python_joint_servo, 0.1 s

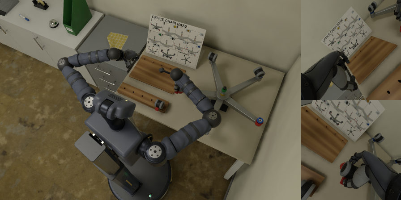R joints 92 22 -87 98 -109 83 -117, 529 -9 936, -23 -6 -97, 95 22 -24, 63, tips 15 8 124, 23 85 125, 6 86 125, -10 41 63, -22 39 57. L joints 108 80 -95 129 73 -73 49, 461 309 992, 0 0 -100, -100 4 0, 28, tips 16 -17 107, 16 -77 107, 6 -43 74, -10 -40 66, -21 -39 60. Torso joints 619. Base. Camera -111 -508 2300, 29 37 -88, 65 -76 -11
right.servo_j([1.608, 0.382, -1.521, 1.706, -1.897, 1.453, -2.035])
right.gripper.move(0.063)
right.move_thumb(0.015, 0.008, 0.124)
right.move_index(0.023, 0.085, 0.125)
right.move_middle(0.006, 0.086, 0.125)
right.move_ring(-0.010, 0.041, 0.063)
right.move_little(-0.022, 0.039, 0.057)
left.servo_j([1.890, 1.403, -1.664, 2.248, 1.280, -1.269, 0.852])
left.gripper.move(0.028)
left.move_thumb(0.016, -0.017, 0.107)
left.move_index(0.016, -0.077, 0.107)
left.move_middle(0.006, -0.043, 0.074)
left.move_ring(-0.010, -0.040, 0.066)
left.move_little(-0.021, -0.039, 0.060)
torso.move(0.619)
base.move(0.000, 0.000, 0.000)

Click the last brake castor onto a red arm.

right.gripper.move(0.061)
right.move_middle(0.006, 0.085, 0.126)
right.move_ring(-0.010, 0.041, 0.065)
right.move_little(-0.021, 0.039, 0.060)
left.move_thumb(0.015, -0.016, 0.107)
left.move_index(0.016, -0.077, 0.108)
